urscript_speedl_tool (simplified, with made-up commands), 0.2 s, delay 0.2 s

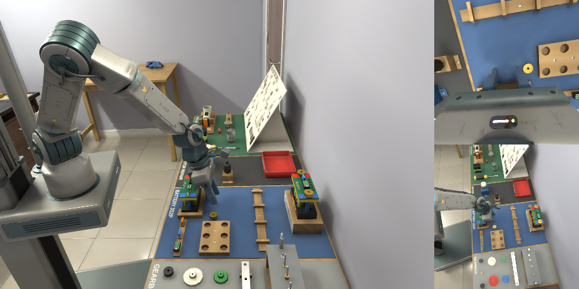R -45 580 731, 28 96 -3, -11 0 -99, 37. Base. Camera 623, -3 48 88, 100 6 0

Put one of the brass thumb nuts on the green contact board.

speedl(in_tool([0.007, 0.015, -0.026, 0.10, 0.07, -0.27]), a=5)
rq_move(169)
set_base([0.000, 0.000, 0.00])
